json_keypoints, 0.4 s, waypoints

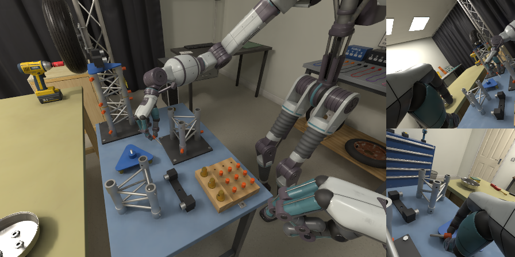R 747 -96 804, -5 30 -95, 80 59 14, 0, tips 21 44 153, 24 74 154, 9 55 78. L 599 443 974, 41 -40 -82, -58 58 -57, 11, tips 22 -36 153, 23 -81 155, 9 -54 93. Base. Camera 797 528 1283, -29 -75 -60, -93 36 -1
{"right": {"points": [753.0, -131.8, 918.1, 738.6, -101.8, 802.4, 754.6, -90.0, 805.2], "thumb": [21.3, 44.5, 152.5], "index": [24.0, 73.8, 154.1], "middle": [8.8, 55.5, 78.5]}, "left": {"points": [550.3, 491.7, 1071.9, 590.3, 452.3, 964.7, 608.3, 434.1, 982.7], "thumb": [21.7, -35.9, 153.3], "index": [23.1, -80.8, 154.5], "middle": [8.6, -54.4, 92.7]}, "base": [0.0, 0.0, 0.000]}

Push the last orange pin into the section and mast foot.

{"right": {"points": [744.4, -299.7, 848.9, 711.4, -229.6, 756.6, 727.8, -218.6, 761.4], "thumb": [22.3, 51.4, 150.5], "index": [24.7, 66.6, 152.0], "middle": [8.7, 55.6, 78.5]}, "left": {"points": [550.3, 491.7, 1071.9, 590.4, 452.3, 964.7, 608.2, 434.3, 982.6], "thumb": [21.6, -36.1, 153.2], "index": [23.0, -80.6, 154.5], "middle": [8.8, -54.2, 92.4]}}
